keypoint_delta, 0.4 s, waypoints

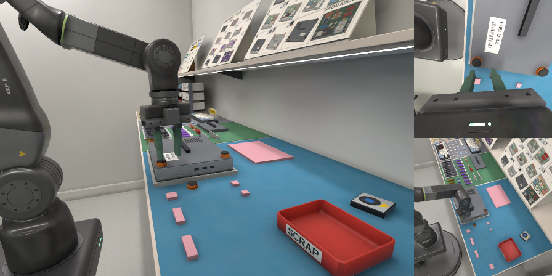R -100 172 542, 0 100 0, 85 0 53, 36. Base. Camera 256, -1 24 97, 100 3 0

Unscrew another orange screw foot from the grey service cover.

R476518511491500531509500473 B500500500
